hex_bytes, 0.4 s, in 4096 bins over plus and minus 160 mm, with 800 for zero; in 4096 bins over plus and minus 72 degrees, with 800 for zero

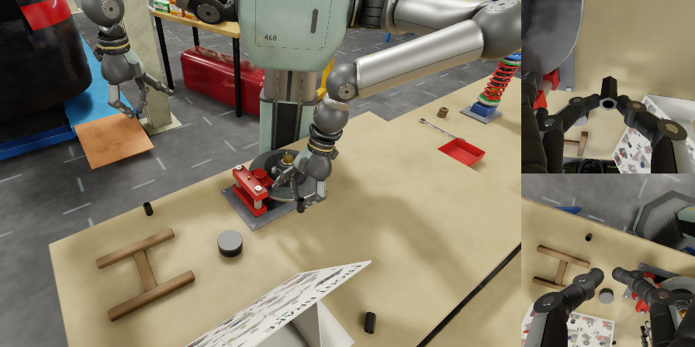R -308 394 668, 0 100 1, 54 0 84, 8, tips 0 -14 145, 23 102 129, 0 12 147, -23 102 130. L 114 578 542, -19 97 -17, 65 -1 -76, 14, tips 0 17 144, 23 -78 145, 0 -15 146, -23 -79 145. Base. Camera 707, 1 67 74, 100 -1 0

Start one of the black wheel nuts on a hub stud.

8037FE802800800800EE78008008008008008008008008008008008008F83CC6907C8803737FFF80080080080080080080080080080081980A800800800
